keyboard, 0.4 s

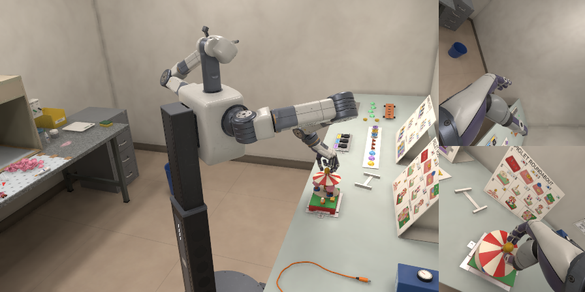R 419 828 1475, 0 100 0, 93 0 -37, 27, tips 15 26 124, 23 68 126, 6 68 126, -10 40 66, -22 39 60. L 34 329 1970, 85 -3 53, 48 -36 -80, 96, tips 15 12 123, 21 -106 124, 4 -106 125, -13 -107 122, -28 -104 102. Base. Camera 990, -3 42 91, 100 8 0

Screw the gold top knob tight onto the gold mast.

R> a1 s1 q43 x2 thumb -1 2 0 index 0 -3 0 middle 0 -3 0
